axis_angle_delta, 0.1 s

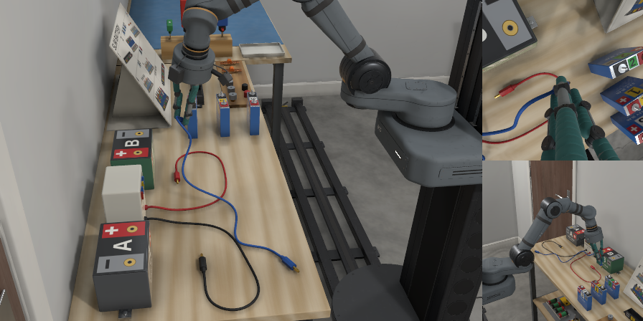R 656 -128 129, 17 -23 -96, 29 -92 27, 19. Base. Camera 666 1132 777, -11 -84 -53, -99 12 1

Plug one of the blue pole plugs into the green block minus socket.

position: 2.3 0.3 1.1; rotation: 0.71 -0.48 -0.51 9.8; gripper: 0.0
